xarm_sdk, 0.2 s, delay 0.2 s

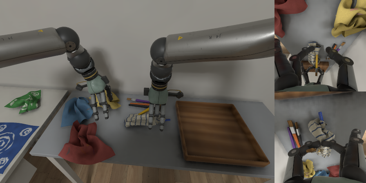R 545 -40 85, 0 0 -100, -100 1 0, 0, tips 0 -8 129, 23 89 140, 0 9 131, -23 82 143. L 567 178 108, 1 -34 -94, 100 0 1, 30, tips 0 25 145, 23 -102 129, 0 -23 147, -23 -102 130. Base. Camera 139 9 552, 75 7 -66, 9 -100 0
right.set_servo_cartesian([545.0, -40.0, 84.5, -179.9, -0.2, -90.5])
right.set_gripper_position(0)
right.move_thumb(0.0, -7.8, 129.3)
right.move_index(23.0, 89.0, 140.0)
right.move_middle(0.0, 9.3, 130.8)
right.move_ring(-23.0, 82.3, 143.0)
left.set_servo_cartesian([567.0, 177.9, 108.3, 179.5, 19.8, 89.6])
left.set_gripper_position(204)
left.move_thumb(0.0, 24.7, 144.8)
left.move_index(23.0, -102.1, 129.2)
left.move_middle(0.0, -23.3, 146.8)
left.move_ring(-23.0, -102.2, 129.6)
base.move(0.0, 0.0, 0.0)

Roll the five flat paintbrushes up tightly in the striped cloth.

right.set_servo_cartesian([543.3, -34.2, 39.1, -179.9, -0.1, -90.5])
right.set_gripper_position(3)
right.move_thumb(0.0, -4.1, 127.2)
right.move_index(23.0, 91.5, 137.9)
right.move_middle(0.0, 4.0, 128.0)
right.move_ring(-23.0, 82.8, 142.9)
left.set_servo_cartesian([564.4, 188.6, 110.8, 179.6, 19.9, 89.6])
left.set_gripper_position(205)
left.move_thumb(0.0, 24.8, 144.8)
left.move_index(23.0, -101.3, 129.8)
left.move_middle(0.0, -23.9, 146.5)
left.move_ring(-23.0, -102.3, 129.5)
